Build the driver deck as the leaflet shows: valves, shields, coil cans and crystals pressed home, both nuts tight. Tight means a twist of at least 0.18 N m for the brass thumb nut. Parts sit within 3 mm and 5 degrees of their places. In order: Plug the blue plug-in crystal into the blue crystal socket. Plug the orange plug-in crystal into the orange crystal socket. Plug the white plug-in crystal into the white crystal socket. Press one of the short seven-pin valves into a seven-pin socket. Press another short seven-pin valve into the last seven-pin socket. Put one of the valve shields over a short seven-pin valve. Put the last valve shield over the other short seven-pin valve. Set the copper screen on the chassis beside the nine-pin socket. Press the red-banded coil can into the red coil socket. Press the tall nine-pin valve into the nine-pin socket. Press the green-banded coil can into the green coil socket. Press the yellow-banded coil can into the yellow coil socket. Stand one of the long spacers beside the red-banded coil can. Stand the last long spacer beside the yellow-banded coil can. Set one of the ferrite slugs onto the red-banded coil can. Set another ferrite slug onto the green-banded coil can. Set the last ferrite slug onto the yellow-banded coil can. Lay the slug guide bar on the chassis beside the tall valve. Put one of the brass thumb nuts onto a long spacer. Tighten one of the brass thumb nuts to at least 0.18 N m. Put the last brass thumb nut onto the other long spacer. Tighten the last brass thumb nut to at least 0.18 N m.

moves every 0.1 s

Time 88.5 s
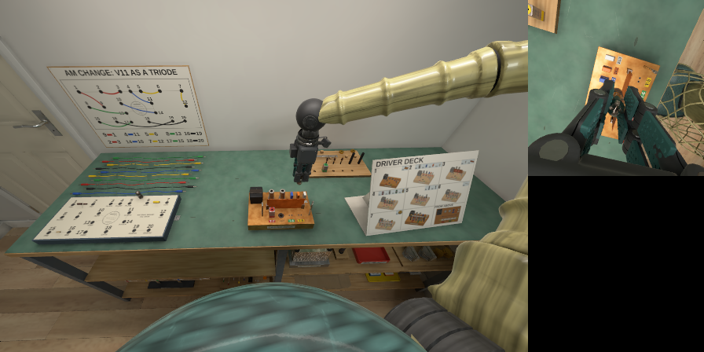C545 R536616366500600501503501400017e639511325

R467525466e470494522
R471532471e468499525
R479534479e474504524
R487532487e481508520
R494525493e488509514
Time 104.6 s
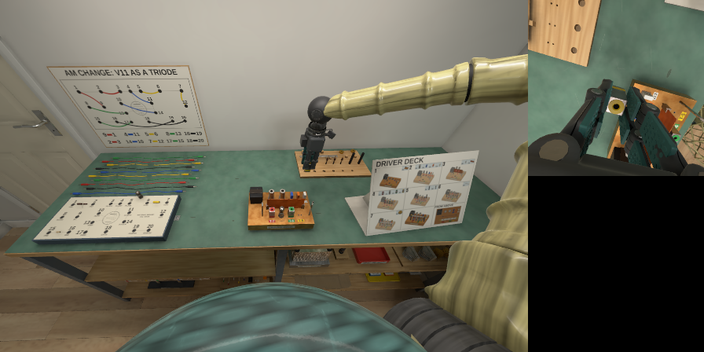C545 R551623392499600502502502400021e641520328

R487483448e511490482
R487488448e509492484
R487495447e507493487
R487503447e504495492
R488516452e501499499
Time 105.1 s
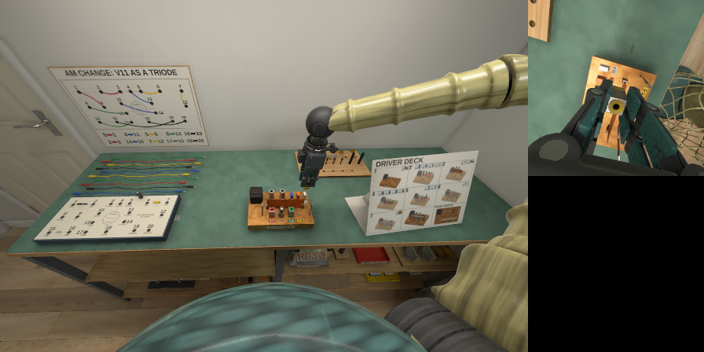C545 R544620364499600501502501400021e646516320

R489528458e495503507
R492533471e493506512
R496532484500499500500e493509514
R498526492e495509512
R499519496500500500500e496507509
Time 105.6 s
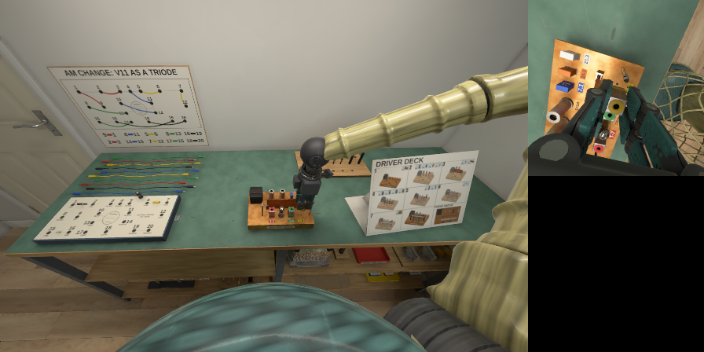C545 R541636353499600501503501400021e643518326

R499512498
R500508499
R500504500
hold
hold
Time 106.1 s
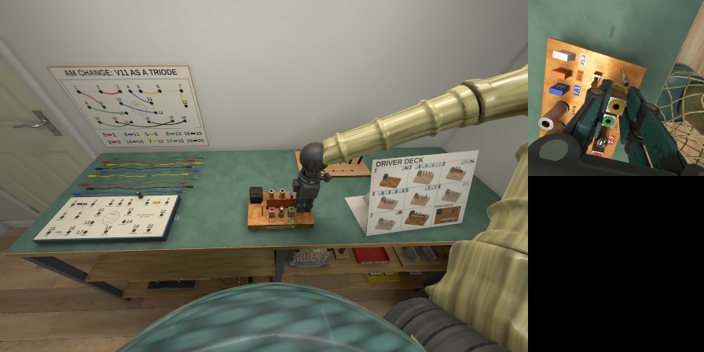C545 R541639352499600501503501400021e641520328

R498505500
R497511500
R498512501
R499510500
R500508499
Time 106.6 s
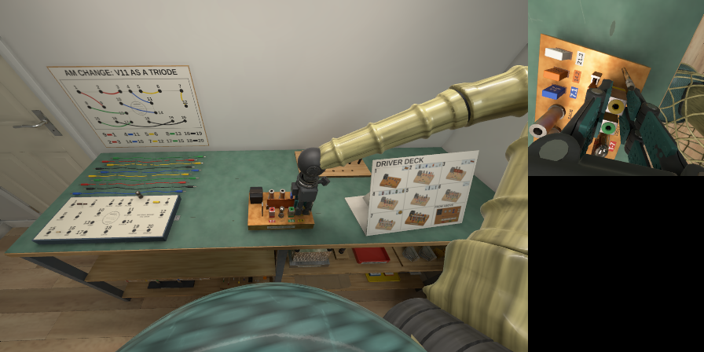C545 R540644353499600501503501400022e639521331

R500509500
R500511500
R500512500e498509506
R500510500
hold
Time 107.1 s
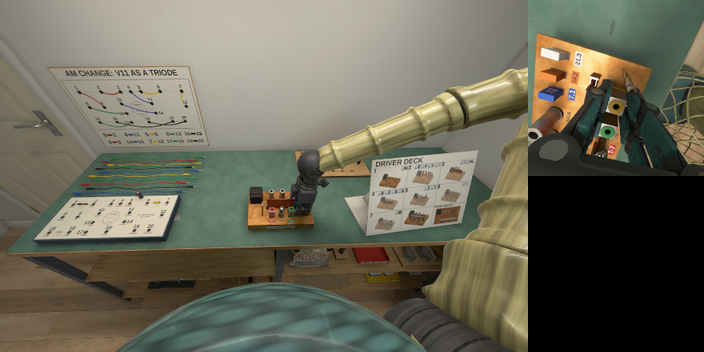C545 R540646353499600501503501400021e639523333

hold
R500503500
R500499500500501500510
R500498500500501500507
hold
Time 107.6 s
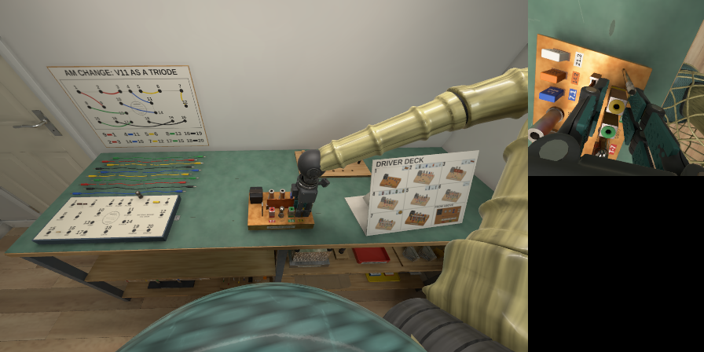C545 R540646353499600501502501400029e639522332

hold
R499498500
R499490500
R500479500
R500467500e510490483
